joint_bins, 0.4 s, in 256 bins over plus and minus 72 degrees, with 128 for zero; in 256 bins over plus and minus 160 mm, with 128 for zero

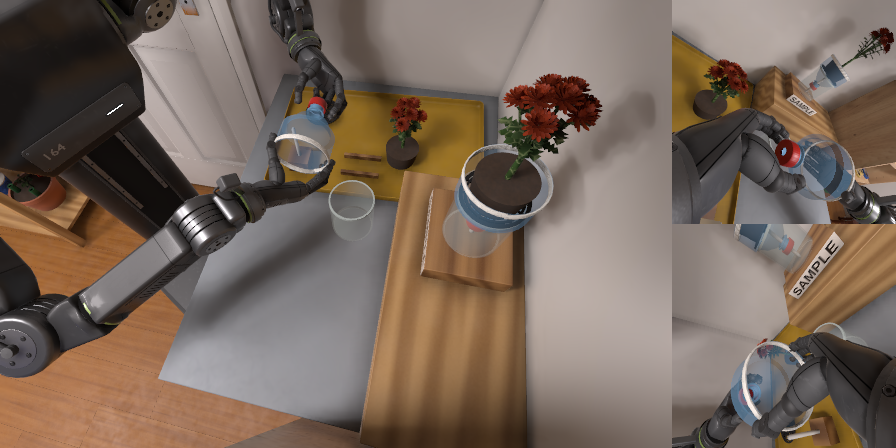R joints 51 14 -68 101 -110 30 -80, 424 209 220, -42 90 6, 78 40 -49, 81, tips 14 -15 101, 18 92 102, 3 88 106, -11 85 104, -23 85 87. L joints 154 37 135 139 -82 -67 -79, 376 298 227, 42 -90 -13, -81 -44 39, 52, tips 12 -7 104, 20 -71 106, 5 -71 105, -8 -33 55, -18 -33 49. Torso joints 690. Base. Camera 728 -19 680, -33 31 -89, 76 64 -6

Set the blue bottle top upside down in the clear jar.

138 129 99 116 119 57 89 242 128 128 128 128 128 128 128 128 128 128 128 128 128 128 128 123 104 127 122 107 135 199 163 128 128 128 128 128 128 128 128 128 128 127 128 128 128 128 128 128 128 128
